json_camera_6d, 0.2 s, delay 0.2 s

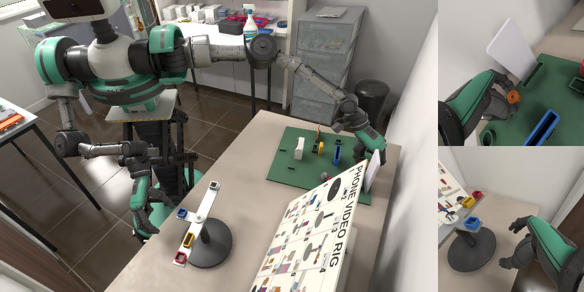R -168 213 747, 62 72 33, -43 65 -63, 72, tips 15 3 124, 24 90 126, 6 91 125, -10 40 66, -21 39 60. L 503 59 866, 12 73 67, -68 -43 59, 28, tips 15 -26 124, 23 -69 125, 6 -69 125, -10 -40 61, -21 -39 55. Base. Camera 721, -12 -73 -68
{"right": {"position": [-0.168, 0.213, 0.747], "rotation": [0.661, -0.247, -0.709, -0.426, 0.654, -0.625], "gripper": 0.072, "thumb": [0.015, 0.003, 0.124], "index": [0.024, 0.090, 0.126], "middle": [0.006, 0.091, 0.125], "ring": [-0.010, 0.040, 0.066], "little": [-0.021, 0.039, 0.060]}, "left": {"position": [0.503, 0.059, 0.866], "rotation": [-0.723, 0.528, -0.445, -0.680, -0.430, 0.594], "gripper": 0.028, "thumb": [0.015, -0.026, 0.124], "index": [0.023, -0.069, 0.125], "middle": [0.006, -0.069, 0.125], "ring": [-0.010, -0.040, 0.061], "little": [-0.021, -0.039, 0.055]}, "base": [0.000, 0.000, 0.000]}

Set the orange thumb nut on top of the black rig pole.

{"right": {"position": [-0.168, 0.213, 0.747], "rotation": [0.661, -0.247, -0.709, -0.426, 0.654, -0.625], "gripper": 0.072, "thumb": [0.014, 0.004, 0.124], "index": [0.024, 0.090, 0.126], "middle": [0.006, 0.091, 0.125], "ring": [-0.009, 0.040, 0.066], "little": [-0.021, 0.039, 0.059]}, "left": {"position": [0.499, 0.028, 0.841], "rotation": [-0.698, 0.532, -0.480, -0.709, -0.417, 0.569], "gripper": 0.013, "thumb": [0.015, -0.035, 0.122], "index": [0.023, -0.064, 0.124], "middle": [0.006, -0.063, 0.124], "ring": [-0.010, -0.041, 0.057], "little": [-0.021, -0.039, 0.052]}, "base": [0.000, 0.000, 0.000]}
